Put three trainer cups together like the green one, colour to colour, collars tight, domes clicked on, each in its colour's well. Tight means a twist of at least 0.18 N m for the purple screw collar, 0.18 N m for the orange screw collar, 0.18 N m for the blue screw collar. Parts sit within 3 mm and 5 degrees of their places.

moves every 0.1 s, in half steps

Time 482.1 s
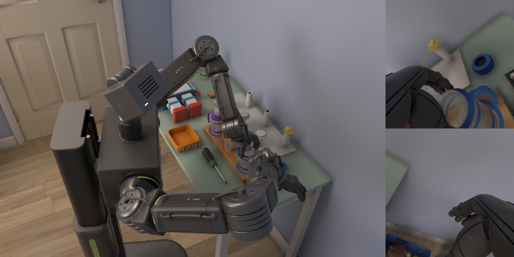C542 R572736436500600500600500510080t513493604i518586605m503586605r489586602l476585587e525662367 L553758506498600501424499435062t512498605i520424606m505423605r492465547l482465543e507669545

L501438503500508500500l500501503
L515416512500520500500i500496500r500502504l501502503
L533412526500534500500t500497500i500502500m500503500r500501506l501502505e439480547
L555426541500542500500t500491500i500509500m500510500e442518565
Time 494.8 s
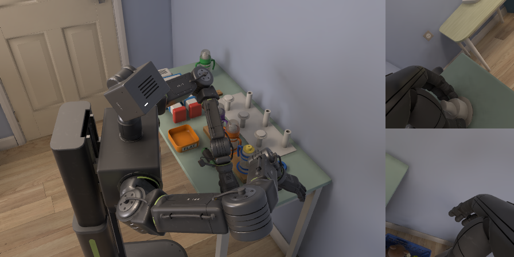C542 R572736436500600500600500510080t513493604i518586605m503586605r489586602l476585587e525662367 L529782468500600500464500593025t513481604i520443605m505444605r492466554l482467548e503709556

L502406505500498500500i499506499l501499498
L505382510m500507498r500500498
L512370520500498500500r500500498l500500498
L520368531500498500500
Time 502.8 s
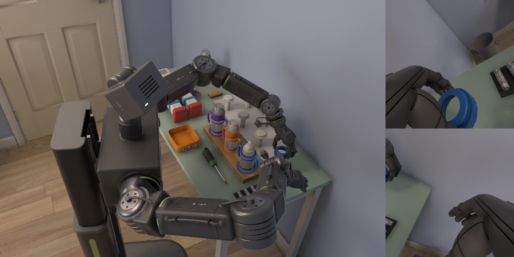C542 R577741451492597525596501527080t513493604i518586605m503586605r489586602l476585587e530671368 L586758508501600500430500571054t512494604i520428606m505428605r492466550l482467545e506696554

R521528577542472512500 L457368496499474502500
R516530579542472514500 L442374494499474502500
R511530580542472514500 L428382493500476500500r500499498l500499499
R504530581541474516500 L413394491500476500500
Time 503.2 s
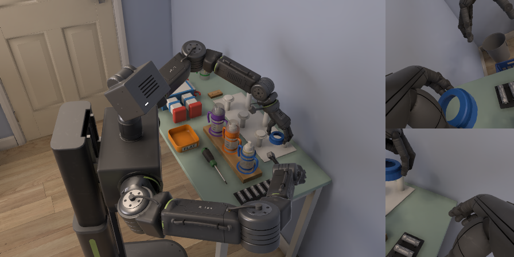C542 R579746465478588543590501543080t513493604i518586605m503586605r489586602l476585587e534681371 L577738508501600500420500560054t512494604i520428606m506428605r492466548l482465544e497684560

R499530579541474516500 L399410490500474500500e423454536
R490530580540474518500 L392434490499476502500e424468534
R479532575539474520500 L392466490499478502500
R469532574538474524500 L407508491499480502500
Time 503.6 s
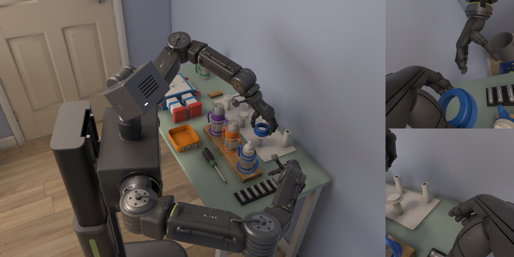C542 R577751478462574555583501556080t513493604i518586605m503586605r489586602l476585587e538700376 L561728506501600500413501548054t512494604i520428606m506428605r492466548l482465543e484678566

R460532568537472525500 L428554493499478502500r500499499l500500499
R456534567535472525500 L453584494501480503500
R453536563535472527500 L474598496
R458540558532474528500 L486580497499492502500
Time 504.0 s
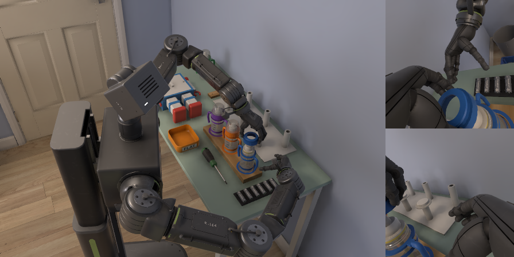C542 R570756489443556560573500569080t513493604i518586605m503586605r489586602l476585587e536721385 L553741506500600500408500539054t512494604i520428606m506428605r492465547l481465543e481682569

R463542550526478526500 L493550497
R472536534521484519500
R482522519513490511500
hold
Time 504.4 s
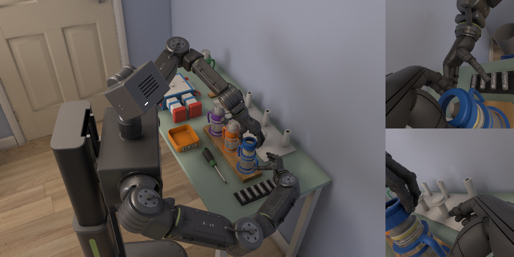C542 R565761495432543560566500575080t513493604i518586605m503586605r489586602l476585587e532732395 L553746506500600500408500538054t512494604i520428606m506428605r492465547l481465542e481685569

L499500497
hold
hold
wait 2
R497498497
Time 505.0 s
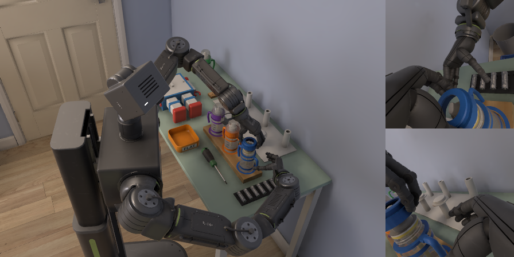C542 R565761495432542560566500575080t513493604i518586605m503586605r489586602l476585587e532733396 L553746506500600500408500538054t512494604i520428606m506428605r492465547l481465542e482685569

R498498495
hold
hold
hold
R484506509 L499508497t501484499i499507499m500509498r499499500
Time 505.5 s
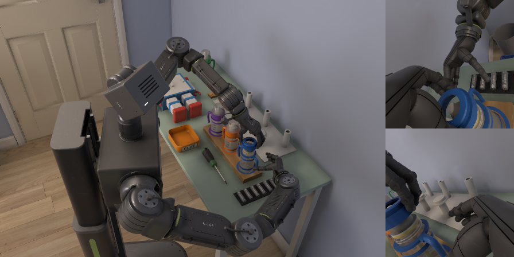C542 R565761495432542560566500575080t513493604i518586605m503586605r489586602l476585587e532733395 L553746506500600500408500538054t512494604i520428606m506428605r492465547l481465542e482685569

R470516522 L499518497t502475497i499512499m499513497l501500501
R456524536e492514514 L499528497t502471496i499513499m499514497
R446528543t500505500i499499500m500496500r500498500l500498501e491516518 L498530499t502470495i499514499m500515497
R449528542t500507500i499497500m500494500r500496500l500496502e490516520 L498528499m500515497
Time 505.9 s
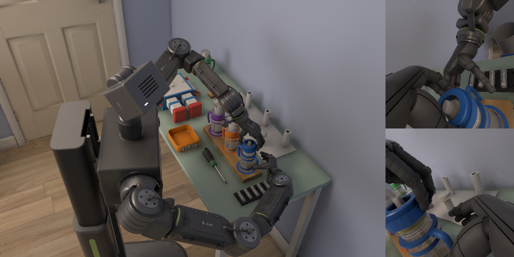C542 R559765500432542559566500575079t513494604i518585606m503585605r489586602l476585588e531735397 L553750506500600500408500538053t513494605i520429605m505428605r491464547l482465543e483686569

R456524534i500497500m500494501r500496500e491514518 L498522499
R469518524t500506500i500496499m500494500r500496500 L497516497
R480510513t500507500i500496499m500495500r500496500l501497501 L497510497501498498500
R487504506t500507500i500496500m500495500r500496500l501497501 L499504497501486498500
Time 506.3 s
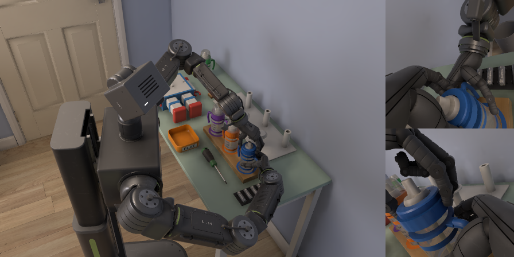C542 R554768505432542560566500575063t513503604i518580605m503577605r489581602l476581590e529737399 L553753506500600500408500538052t513494605i521429605m505428605r491464547l482465543e483687569

Rt500506500i500494500m500495500r500496500 L498502499502470501500
Rt500506500i500493500m500495500r500496500l500495502 L498502499500460500500
Rt500501500m500495500r500496500l500491502 L499502497500454500500
Ri500494500m501500500r500495500l500492501 L498502499501452498500
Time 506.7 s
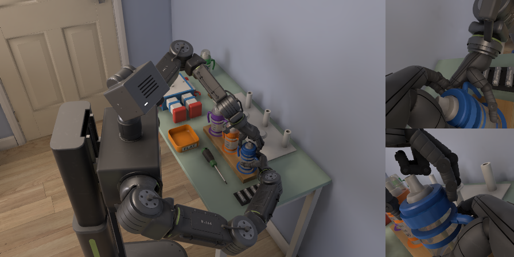C542 R553768505432542559566500575054t513507604i518573605m503573605r489576602l477574592e529737399 L553753506500600500402500521052t510493604i521429605m506428605r491464547l482465543e485688568

Rt500507500i500496500m500499499r500492500 L498502499501446498500t506471495m499516497l500500499e533496483
Rt501519498i500492500m500496499 L498502499500420500500
Rt502528495i500488499m500492499r500497500 L498502499500390500500t508471495i497514499e581474446
Rt503528495i499486499m500491499r500497500 L497504497499368502500e607440409
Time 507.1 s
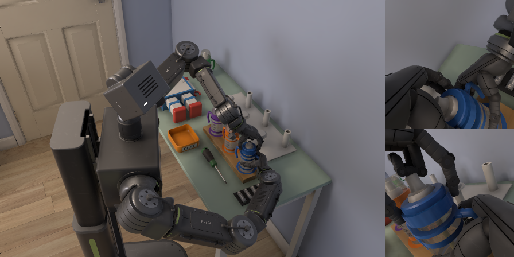C542 R552768506431542559565500576051t512510604i518571605m504574605r489572603l477570592e529737400 L553753505500600499402499481052t507493604i522429605m506427605r491464547l482465542e492686564

Rt503528495i499485499m500489499l500498500 L499504497502366501500t512471495m498517497e611400378
L498500499504398500500t516472495i496516498e583410393
Rt505529494i499488499m500491499 L499498504505438498500t520473495m499517496
Rt506530494r500496499 Lt521474495i496517498
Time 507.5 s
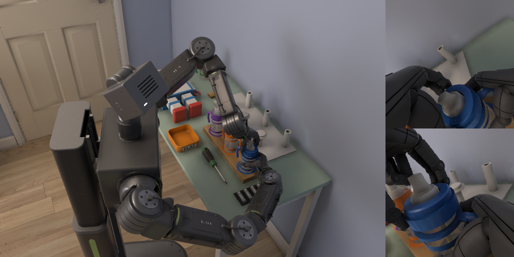C542 R553768505431542559565500576050t511509604i519569605m504572605r489572603l477568592e529737400 L553753505499600499429499430045t504489603i521428605m505434604r491464547l482465542e506674549

Lt520475495m500509498
hold
R497504503
Li498517498m500503500
L501504496
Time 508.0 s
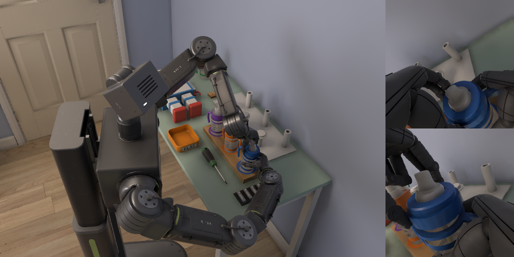C542 R553768505431542559565499576049t512509604i519569605m504572605r489572602l477568592e529737400 L552753506500600500432500427041t510487604i520429605m505438604r491464547l482465542e506673548

L501504496501522498500t515481497i498512499m500501500e493488502
L501504496501564498500t514485498i498511499m500501500
L501504496500602500500t512487499i498510499m500499500e435526571
L500506496500626500500t508489499i499509499m500498500e411570600
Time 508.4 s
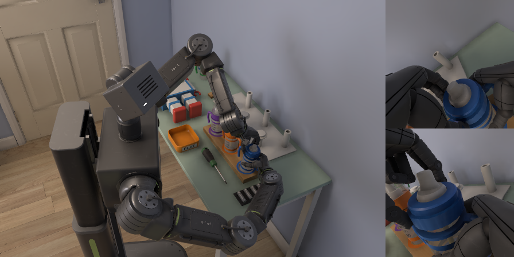C542 R553768505432542559565499576049t512509604i519569605m504572605r489572602l477568592e529737399 L553753506499600500415499448042t517487604i517427605m504438604r491464547l482465542e501672552

L499506497500636500500t502491500i500509500e399598604
Rt506530494i498490499m499492499r501496500 L498506499501640498500t501494500i501510500m501499501e401596588
L496504499499638497500t500495500e417574562
L496504499499634497500t500496499i502511500
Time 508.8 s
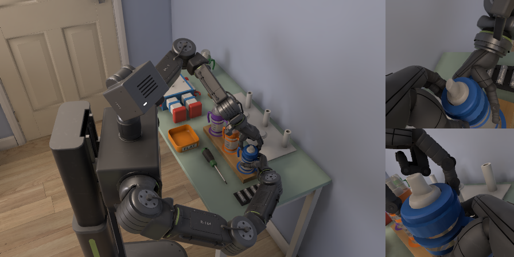C542 R552768505432542559565499576050t513506604i518566605m504571605r490571602l477568592e529737399 L553753506497600501402497521044t515485605i516424605m503433604r491464547l482465542e486686567

Ri499493499m499494499 L497504497497630497500e474524516
L499502497497628497500e501530503
L500502496494628498500
L496502494496634500500t503496500
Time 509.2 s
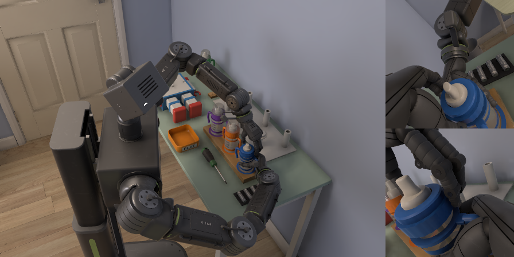C542 R552769506432542560566499576050t514506605i518566605m503570605r490571602l477568592e529737399 L553753507499600503440497580044t513486604i517425605m503433605r491464547l482465542e484691569

L494502493496638500500
L492500493496642500500t503496500i502512500e580520454
L492500493495634502500t502497500i501508501m501502500e583512447
L494500493497598503500t502498500i500502500m500501500e565502455
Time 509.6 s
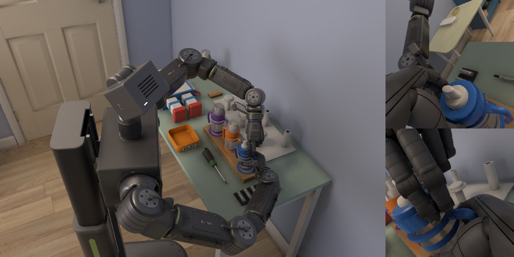C542 R551769506432543559565499576050t516507605i518568606m503571605r490571602l477568592e529737399 L553753506501600501512499599045t510488604i518426605m504433605r491464547l482465542e495694563

Rt501531493l500498500 L493500495497556501500t502499500i499498500m500499500e539506472
Lt503500500i500497500m500498500e515502489
Lt503500500i500497500m500498500
Rt499530493i499489498l501499500 Lt503500500i500497500m500498500
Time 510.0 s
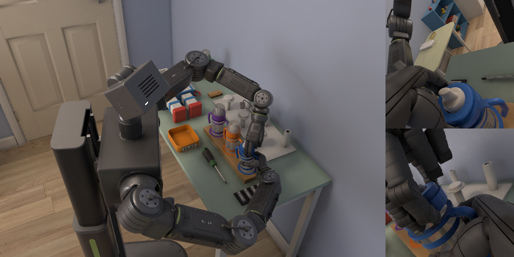C542 R552769506432543559565499576049t516509605i517569606m503572605r490572602l477568591e529737400 L553753506501600500535500594052t509491604i517423605m503430605r491464547l482465542e500694560

Lt504506500i500494500m501494500r500500501l500500501
Lt505513500i502490500m502488500r500502503l500502504
Lt505514500i502493500m502487500r500502505l500501503
Rt498528494i500487499m501491499 L498498499502496501500t502508500i502499500m503491499r500501503l501501505
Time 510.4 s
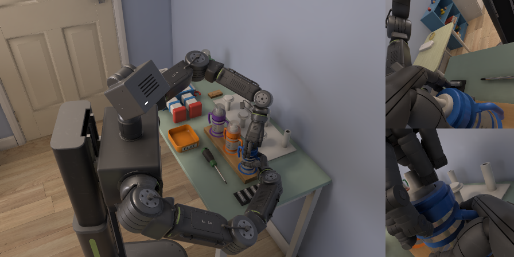C542 R553769505432542560566500575049t516510605i517570605m502573605r489572602l477568591e529736399 L553754506500600500535500594074t513503604i518413605m504418605r491466550l481466545e500694560

L498498499502462501500t500501500i501503500m501499500
Rt497528494 L498498499500420500500i501504500m500503500r500500502l501501503
L496498499500386500500l500501502e429486545
L496496499499370497500l500500501
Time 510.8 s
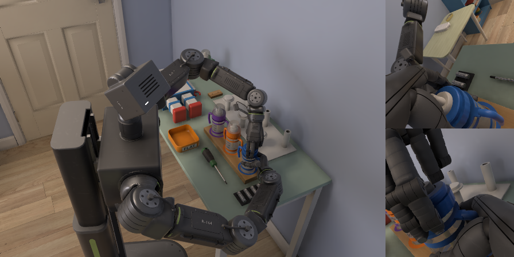C542 R553769505432542559566500575049t515510605i517570605m503573605r489572602l477568591e529737399 L553754506500600502501498600073t513504604i520418605m505417605r491466553l482467549e493694564

Rt497528493 L497494497499366497500r500500502l500500501
L496494494497370497500
L495494491496374499500e463498518
Rt496528494i501487499 L497494492494376498500r500500501e481512510
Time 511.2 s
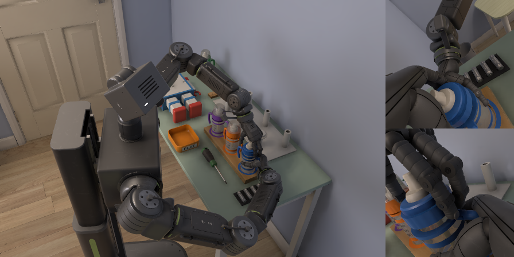C542 R553769505432542559566500575049t514510605i517570605m503573605r489573602l477568591e529737399 L552754506499600503434497575073t513504604i520418605m505418605r491466555l482467550e483690569

L500494494497372497500
L503494497498366495500
L503492497498362493500t500494500i500501500m500505500
L503492497500360494500e586484450
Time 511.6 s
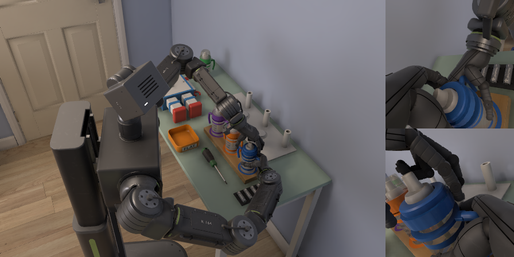C542 R553769505432542559566500575049t513509605i518569605m503572605r490573602l477568591e529737399 L552754506497600500401497511071t513502604i520418605m505419605r491466555l482467550e486692568

L502494494500360496500t500494500m500505500e609440420
L502494494501360496500t499495500m500505500e620378382
L502494501505382498500t499494500m500505500e599364376
L502492507508420497500t500495500m501500500e562394402
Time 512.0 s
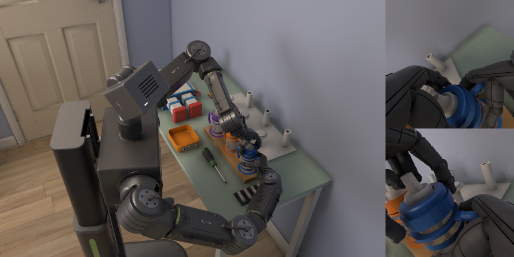C542 R553769505432542559566500575049t513509605i518569605m503572605r490572602l477568591e529737399 L553754504499600498420498441061t512495604i520419605m505424605r491466555l482467550e503679554

Lt500495500m500499500e531436439
Lt500498500i500503500m500501500
L499496504t501493500i500505501m500505500r500500499l501500499e505474481
Lt501488500i500507501m500507500r500500498l501500498e505478483
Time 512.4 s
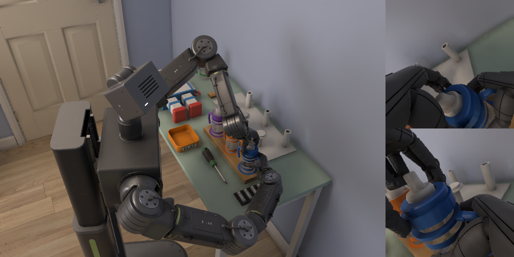C542 R553769505432542559566500575049t513509605i518569605m503572605r490572602l477568591e529737399 L553753505500600500431500427057t512494604i520421605m505426605r491466555l482467550e507670546

L500498500500522500500t501487500r500500498
Rt496528493i500488498m501491499 L500498500500564500500t501487499i500505500m500505499r500500498l501500498
L498498499499604502500m500505499r500500498l501500498e428540590
L497498501500628500500r500500498e406584613
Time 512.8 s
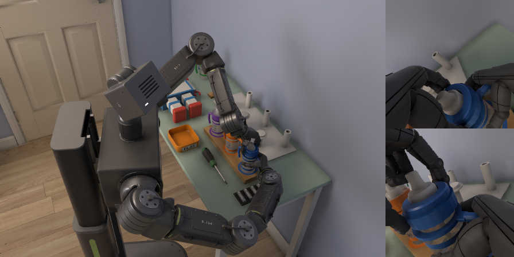C542 R553769505431542559566501575049t513510605i518569605m503572605r490573602l477568591e529737399 L553753505499600500414499448052t513491605i520424606m505428605r491466552l483467547e502670551

L497498501500636500500r500500498l500500498e394606615
L497498503501640498500m500506499r500500498l500500498e395604596
Ri500490499m501493499 L496498505499636497500t500490499i500506500r500500498
L499498504499632497500
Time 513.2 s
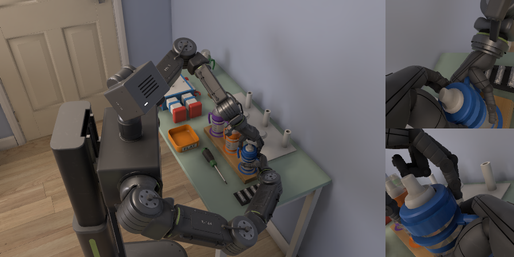C542 R553769505432542559566500575049t511508604i518567605m504571605r490572602l477568591e529737399 L552753505497600501403497522052t513489605i520422605m505426605r492466550l482467545e486685567

L499496502497626497500t500492499m500508500r500499498l500499498e474522516
Rt500530494i500492499m500494499l499499501 L502498501497624497500
L503498499495624496500
L501496498494630498500
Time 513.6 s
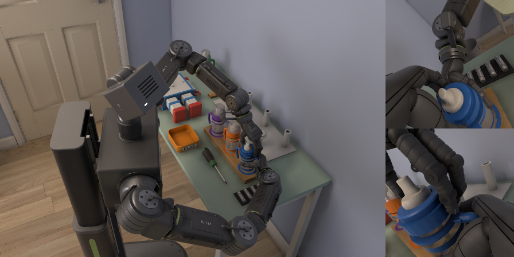C542 R552769506432543559566500575049t511508604i518568605m504571605r490572602l477569592e529737399 L553753506499600503440497580052t512489604i520422605m504426605r492465548l482466543e484689568

L499496497496636500500i500508501m501509499r500499499l500499500
L498496495496640500500e580524456
L496496494496634500500t501494500i500506501m501506500
Rt500530493i499490499l500499500 L496496494496600500500t501498500i500501500m500502500
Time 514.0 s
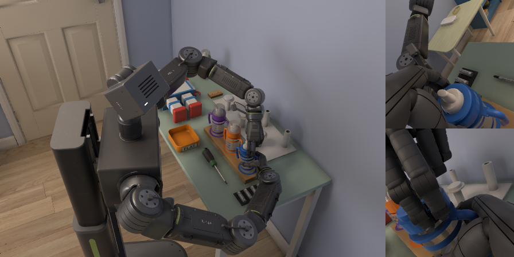C542 R552769506432543559565500576049t512508604i518568605m504571605r490572602l477569592e529737399 L553753506501600502510498599052t511490604i520423606m505427605r492465547l482465543e495693563

L495498496497558501500t501500500i500498499m500499500r500501501l500501500
L494498498499526502500t501500500i500497499m500498500
L494498498499510502500t501501500i500497500m500498500
L496498499t501501500i500497500m500498500
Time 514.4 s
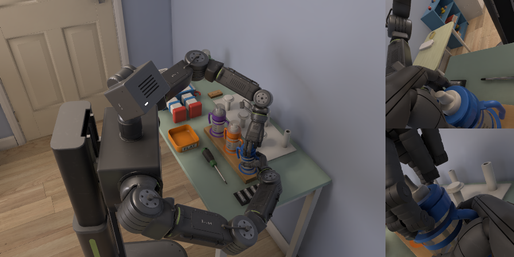C542 R553769506432543559566500575049t512509604i518569605m504572605r490573602l477570592e529737399 L553753506500600501535499594058t510492604i520420605m504423605r492466548l482466543e500694560

Lt502506500i500495500m500495500r500500501l501500501
Rt500528494m500492499r500495501l502497500 Lt502512500i500495500m501492500r500500502l501501502
Li500497500m501493500r500501505l501501504
L499498497500496500500t501506500i500501500m501498500
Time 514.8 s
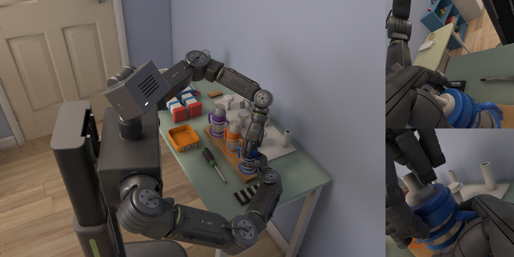C542 R553769505432542560566500575049t513510604i517569605m504572605r489573603l477569592e529737399 L553753506500600500535500594074t512502605i520414605m505416605r492466551l482467546e500694560

L499498497501462498500i500503500m500502500r500500503e476490516
L498498499501418498500m500503500r500500502l500500501
L496498499501386498500r500500502l500500502
L496498499498370499500e425482543
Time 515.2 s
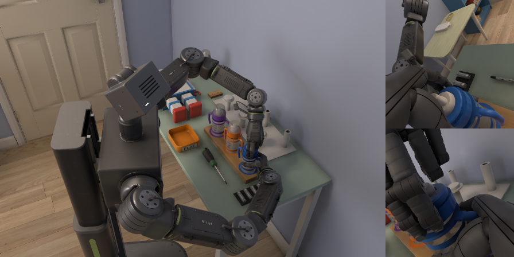C542 R553769505432542560566500575049t513510604i517569605m504572605r489573603l477569592e529737399 L553753506500600502501498600073t513504605i520417605m505418605r492466554l482468548e493692564

L497498497498368499500
L497496497496372499500l500500501
L496496494497376497500e461490517
L495494491497378497500e479508511
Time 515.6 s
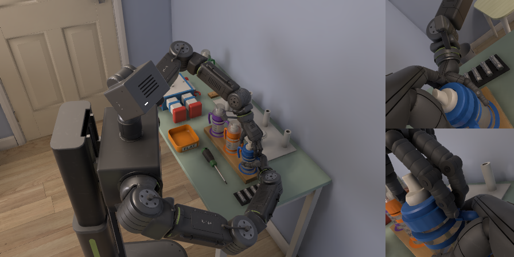C542 R553769505432542559566500575049t513510604i517569605m504572605r489573603l477569592e529737399 L553754506498600502434497575074t513504605i520417605m505418605r492466555l482468550e484689569

L498494493497374497500i500501501
L502494494498368495500
L503494497498362493500t500495500m500505500
Ri500488499m500491499l500498500 L503494497500360494500i499500500e582494455
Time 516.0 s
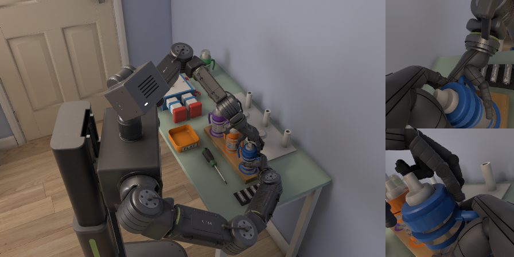C542 R553769505432542559566500575049t513510604i517569605m504572605r489573603l477569592e529737399 L552754506497600501401497513072t513502605i520417606m505419605r492466555l482468550e486691568

L504494495500360496500i500499500m500505500e603458429
L502496494501360496500t500496500m500505500e619396390
L501496498503378497500t500496500m500505500e602374377
L500494504506416496500t500496500m501500500e567398402
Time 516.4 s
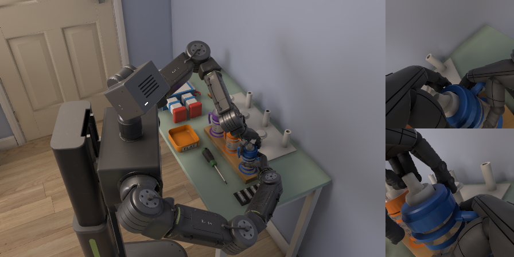C542 R553769505432542559566500575049t512510604i518569605m503572606r489573603l477569592e529737399 L553754504499600498419498441064t513497605i520416606m505424605r492466555l482468550e503679554

Rl500497500 Lt500496500i500499500m500499500
L498494506504484500500t500496500
Lt499500500m500501500
L499498502502498501500t500496500i500503501m500503500
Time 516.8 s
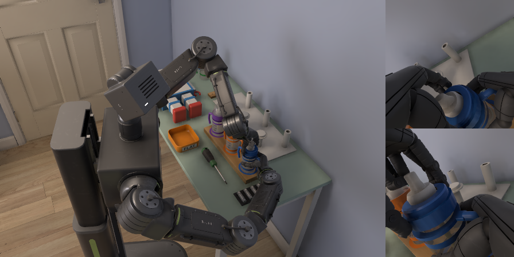C542 R553769505432542559566500575049t513510604i517569605m503572606r489573603l477568591e529737399 L553753506500600500431500427062t512494605i520415606m505424605r492466555l482468550e506672547

L498498499500518500500t501491500i500505501m500506500r500500498l500500498
Rl501499500 L498498499500560500500t501488499i500506501m500506499l501500498
L498500499500602500500r500500497
L496500499500626500500t500489499i500504500m500505499l501499498e411560596
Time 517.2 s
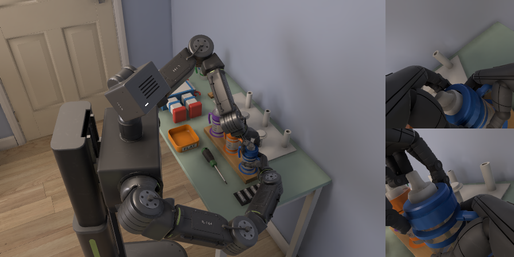C542 R553769505432542560566500575049t514510604i517570605m503572606r489573603l477568591e529737399 L553753505499600500415499447054t513491604i520421607m505427605r492466553l483468548e502673552

L496498499500636500500i500504499m500507499r500500498e397588603
L496498500501638498500t499490499m500509499r500500498l500500498e398594589
L497498503499636497500r500500498l500500498e415572563
L497498501499632497500t500491499r500500498
